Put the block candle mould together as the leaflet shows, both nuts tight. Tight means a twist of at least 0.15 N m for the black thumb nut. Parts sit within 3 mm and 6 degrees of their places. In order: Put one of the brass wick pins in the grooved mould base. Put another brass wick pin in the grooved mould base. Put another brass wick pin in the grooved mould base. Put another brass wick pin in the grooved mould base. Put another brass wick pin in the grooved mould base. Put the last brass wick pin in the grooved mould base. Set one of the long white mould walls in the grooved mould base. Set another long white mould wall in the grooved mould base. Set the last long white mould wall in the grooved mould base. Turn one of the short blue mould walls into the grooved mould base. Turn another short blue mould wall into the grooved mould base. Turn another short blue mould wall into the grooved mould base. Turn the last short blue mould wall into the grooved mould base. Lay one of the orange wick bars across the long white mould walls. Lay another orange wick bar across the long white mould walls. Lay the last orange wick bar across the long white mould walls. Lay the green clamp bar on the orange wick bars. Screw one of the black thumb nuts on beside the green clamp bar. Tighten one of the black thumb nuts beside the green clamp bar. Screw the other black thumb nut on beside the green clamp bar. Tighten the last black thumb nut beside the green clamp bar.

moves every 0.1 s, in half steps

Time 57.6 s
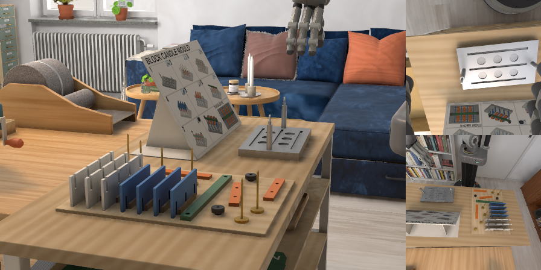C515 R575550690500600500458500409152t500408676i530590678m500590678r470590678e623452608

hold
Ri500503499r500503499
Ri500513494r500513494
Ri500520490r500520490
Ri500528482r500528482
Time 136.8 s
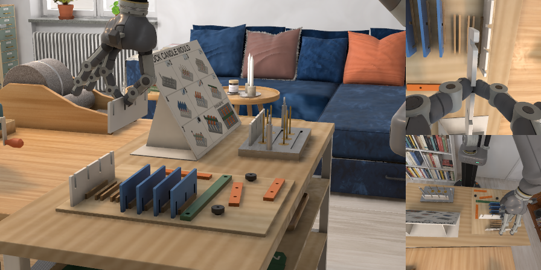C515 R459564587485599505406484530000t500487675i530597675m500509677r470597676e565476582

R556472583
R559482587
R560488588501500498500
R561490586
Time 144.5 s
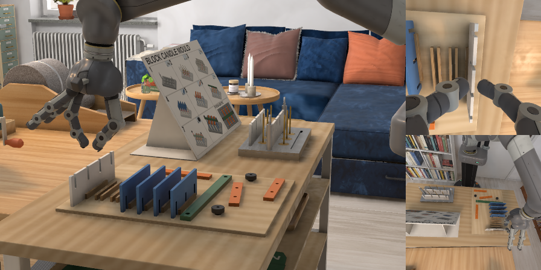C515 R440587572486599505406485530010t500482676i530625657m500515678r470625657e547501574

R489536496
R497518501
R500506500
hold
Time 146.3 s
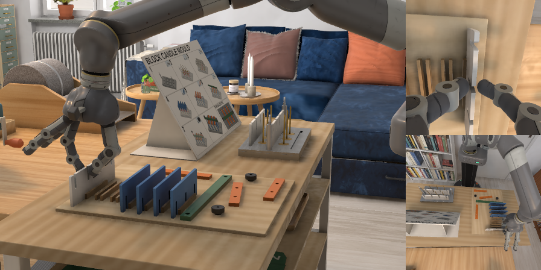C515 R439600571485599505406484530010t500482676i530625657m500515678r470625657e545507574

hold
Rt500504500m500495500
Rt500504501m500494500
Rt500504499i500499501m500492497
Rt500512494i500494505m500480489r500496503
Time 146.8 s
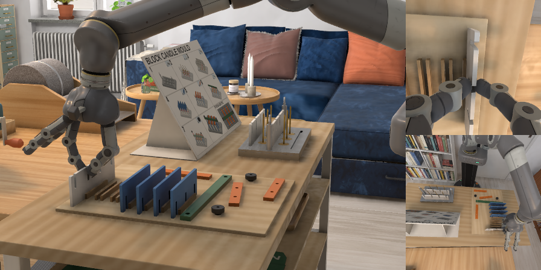C515 R439600571485599505406484530002t500486677i530625657m500511679r470625657e545507574

Rt500520489i500493506m500469481r500493506
Rt500522488i500492506m500467480r500493506
Rt500522489i500492506m500467481r500492506
Ri500492506r500492506
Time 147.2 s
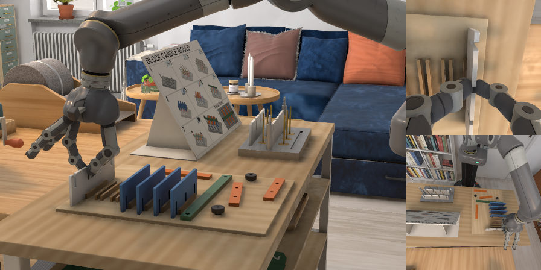C515 R439600571485599505406484530000t500487675i530616664m500509677r470617663e545507574

Ri500492505r500492506
Ri500492505r500492505
Ri500492505r500492505
Ri500513491r500511491
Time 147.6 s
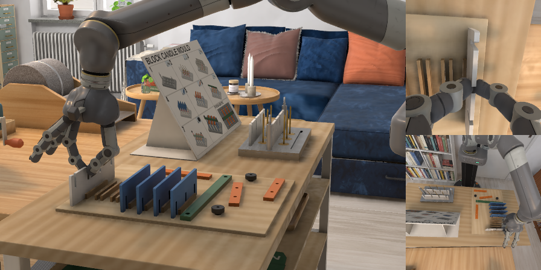C515 R439600571485599505406484530000t500487675i530606670m500509677r470607670e545507574

Ri500513491r500513491
Ri500513491r500513491
Ri500510491r500510491
hold
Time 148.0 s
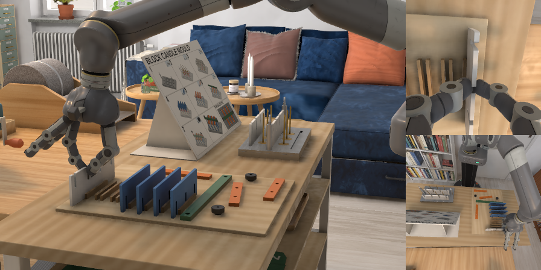C515 R439600571485599505406484530000t500487675i530620661m500509677r470621661e545507574

Ri500505496r500505496
hold
hold
hold
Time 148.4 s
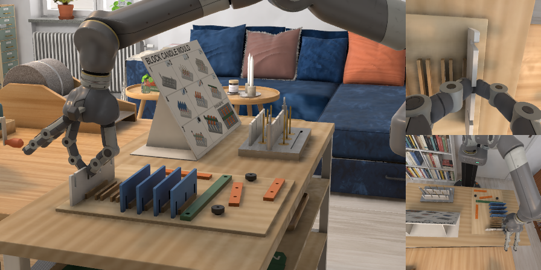C515 R439600571485599505406484530000t500487675i530626656m500509677r470626656e545507574

hold
R502480501
R503458502
R517438510
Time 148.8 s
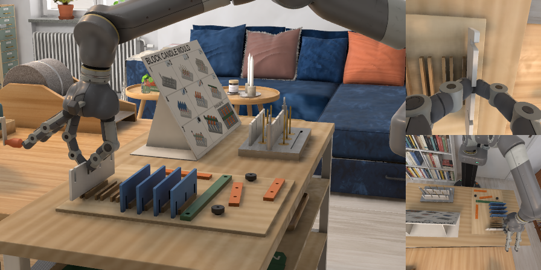C515 R439597571485599505406484530000t500487675i530627655m500509677r470626655e546505574

R535434520501500498500
R557444533
R579462543
R590474549
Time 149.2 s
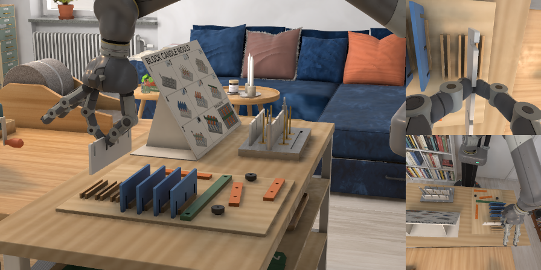C515 R448585577485599505406484530000t500487675i530627655m500509677r470626655e556487577

R591480550501498498500
R592484553
R591484554
R590482556
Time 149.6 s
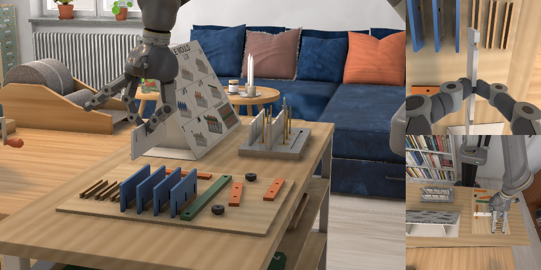C515 R471580590484599505406484529000t500487675i530627655m500509677r470626655e572470582

R589482553
R588484555
R589484558500500496500
R586484559
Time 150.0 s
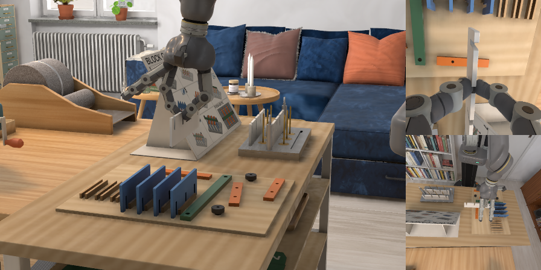C515 R491577602485599505406484529000t500487675i530627655m500509677r470626655e587460586

R586482559
R585482560
R586482563
R585484565501498498500
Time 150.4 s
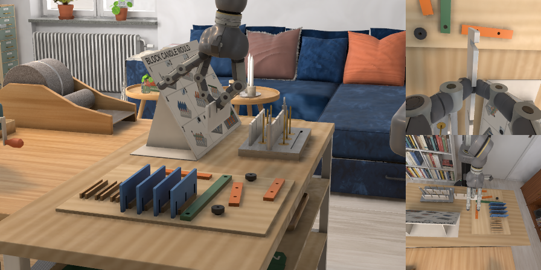C515 R508573614485599505406485529000t500487675i530627655m500509677r470626655e602453589

R582484566
R580482566
R578482570
R577484572
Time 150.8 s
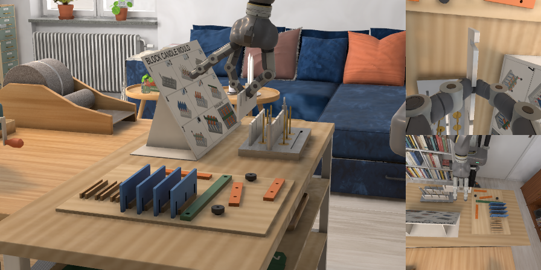C515 R529569631485599505405484528000t500487675i530627655m500509677r470626655e614449589

R576486573502500497500
R575490575
R574496577
R573508574
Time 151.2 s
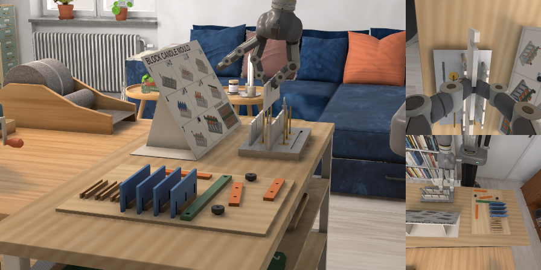C515 R546567647486599506405485528000t500487675i530627655m500509677r470626655e621448590

R572522571
R564544565501500498500
R555564557
R541582542
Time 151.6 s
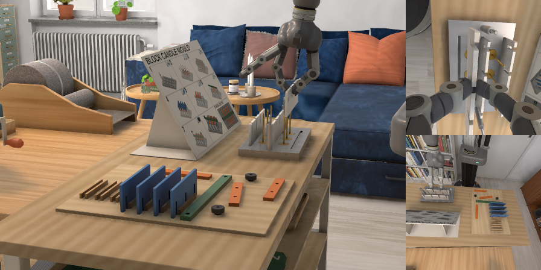C515 R560576662487599506405486528000t500487675i530627655m500509677r470626655e618449595

R526590527
R512578511
R502558504
R500530500
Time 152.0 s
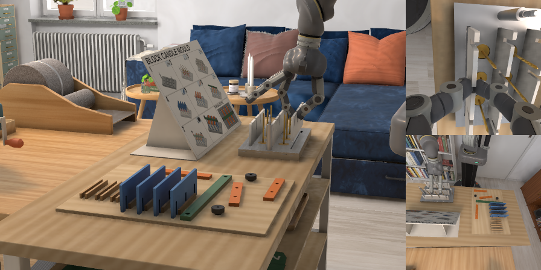C515 R564593666487599506405486528000t500487675i530627655m500509677r470626655e609453604

R501512498
hold
R498500499
hold
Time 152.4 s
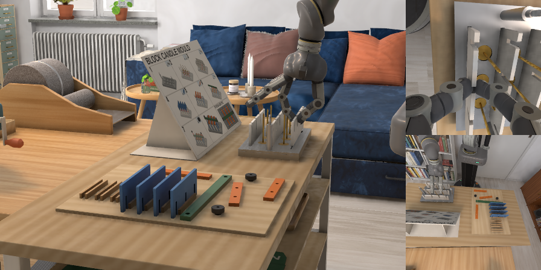C515 R564595665487599506405486528000t500487675i530627655m500509677r470626655e609454605

hold
R500504500500498500500
R500508500
R499510502
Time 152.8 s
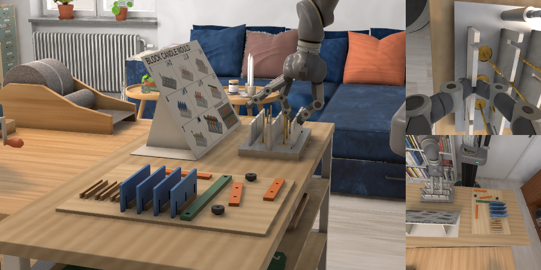C515 R564596665487599506405486527000t500487675i530627655m500509677r470626655e608454606

R500510500497500501500
R500510500
R502510501500500500500
hold
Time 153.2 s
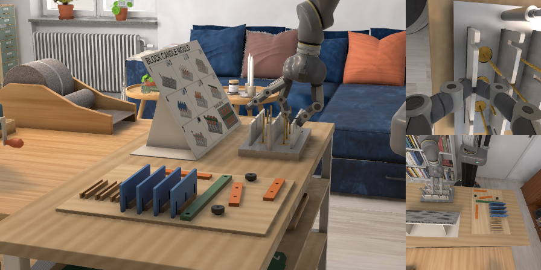C515 R563597666486599505405486527000t500488675i530627655m500509677r470626655e607454607

hold
R503502499
R503496499
R500490500
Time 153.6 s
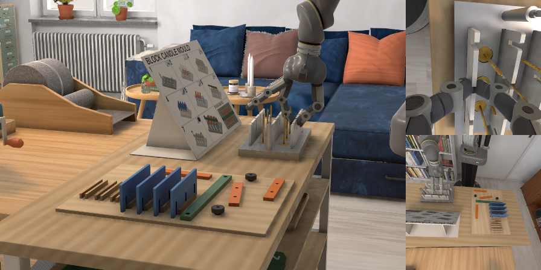C515 R564597665487599505405486527000t500488675i530627655m500509677r470626655e608454607

R500484500
R500488500
hold
hold
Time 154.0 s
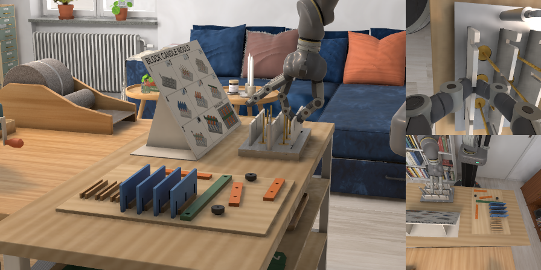C515 R564595666487599505405486527000t500488675i530627655m500509677r470626655e609454605

R500504500
R502508501
R502510501
R502510501
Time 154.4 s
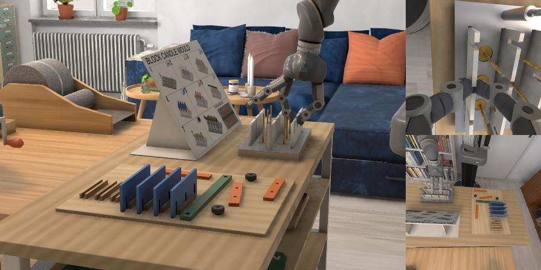C515 R564596666487599505405486527000t500488675i530627655m500509677r470626655e608454606

R500506500
R498502499
hold
R499498497
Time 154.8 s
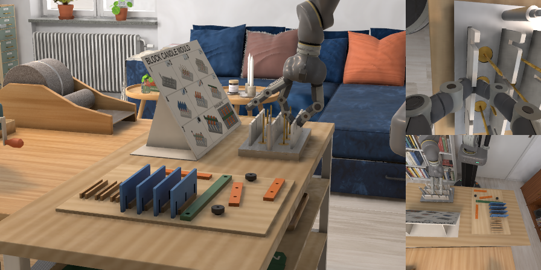C515 R564597666487599505405486527000t500488675i530627655m500509677r470626655e607454607

hold
R503500499
hold
R503500502
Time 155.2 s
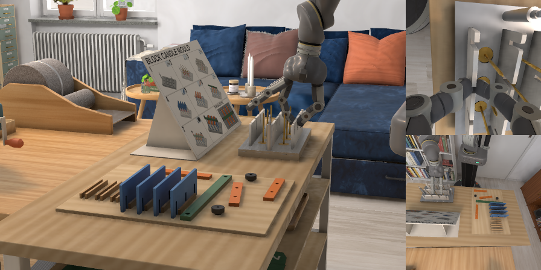C515 R564597665487599505405486527000t500488675i530627655m500509677r470626655e608454607

R501500503
hold
hold
R498500499
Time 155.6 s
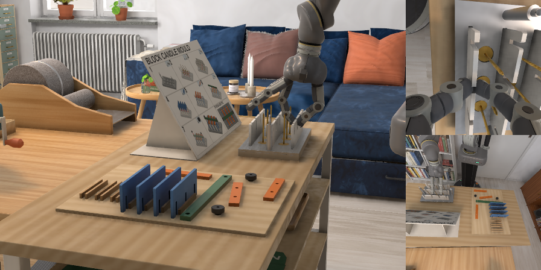C515 R564597666487599505405486527000t500488675i530627655m500509677r470626655e608454607

R498504499
R500508500
R501506498
hold
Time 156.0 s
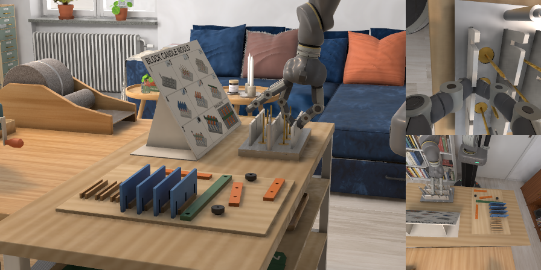C515 R564599665487599505405486527000t500488675i530627655m500509677r470626655e607455608

hold
hold
R499500502499500502500t500516493m500474487
Rt500506498m500491497
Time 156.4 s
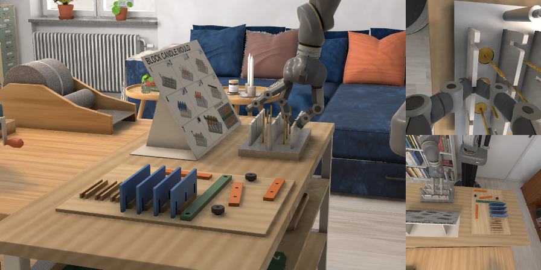C515 R564598666486599505405485527000t500487675i530627655m500509678r470626655e607455608

Rt500499500m500501500
Rt500498500m500502500
Rt500497499m500503499
hold
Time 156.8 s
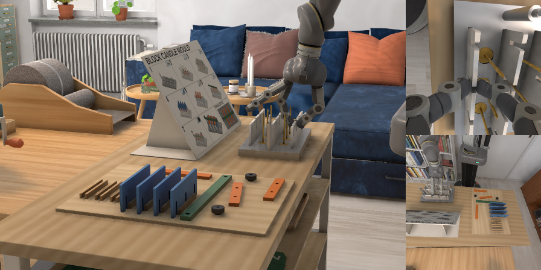C515 R564599666486599505405485527004t500485675i530627655m500512678r470626655e607455608

hold
Rt500499500m500502500
R501498498t500499501i500499501r500499501
R501486498m500502501
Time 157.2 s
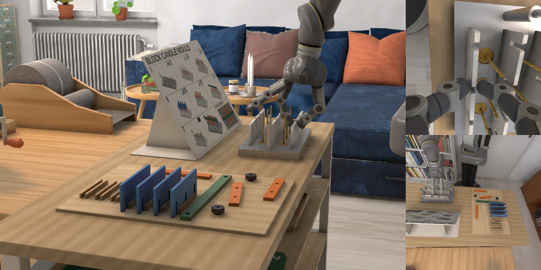C515 R564598665486599505405485527008t500483675i530626655m500514677r470626655e607455608

R500472500t500499501i500498502
R500458500r500499501
R500450500
R500456500
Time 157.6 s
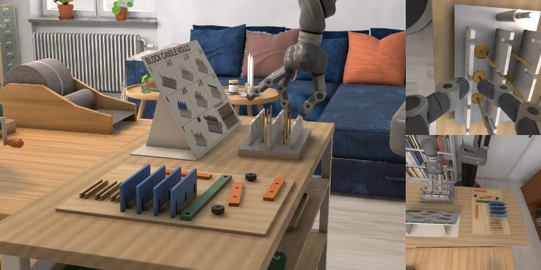C515 R564589665486599505405485527009t500483676i530625657m500515678r470625656e612452603

R499470502
R499486502
R500496500
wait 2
Rt500499500m500501500
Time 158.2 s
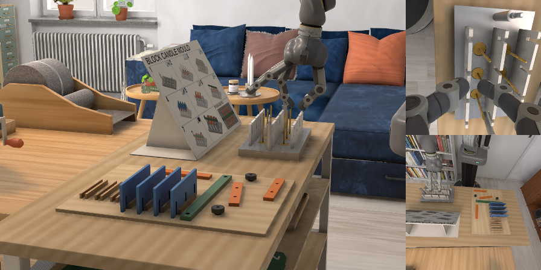C515 R564586665486599505405485527009t500483676i530625657m500515678r470625656e614451601

Rt500489504m500511503
Rt500469508m500535507
Rt500440505m500559504
Rt500438498m500559497
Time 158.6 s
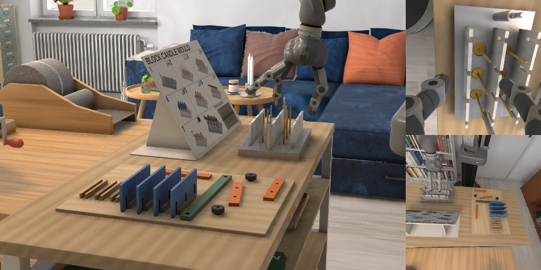C515 R564586665486599505405485527089t500445684i530625657m500558686r470625656e614451601

Rt500450493m500544493
Rt500473492
Rt500487495
hold
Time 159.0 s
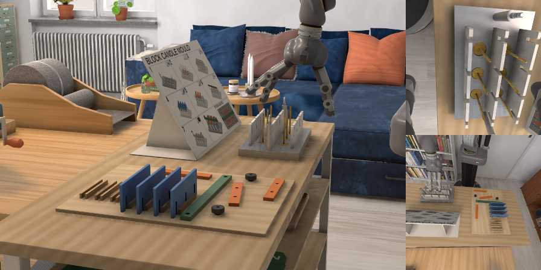C515 R564586665486599505405485527152t500409677i530625657m500590679r470625656e614451601

R499500497500502500500
R488500481500508500500
R471500463501516498500
R452502438499526497500
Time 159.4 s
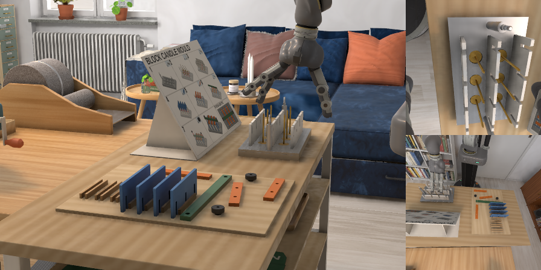C515 R561586661487599506407486533152t500407676i530625657m500590679r470625656e614451599

R441502422499532497500
R437502418499536497500
R438502416497536498500
R438502416497536498500
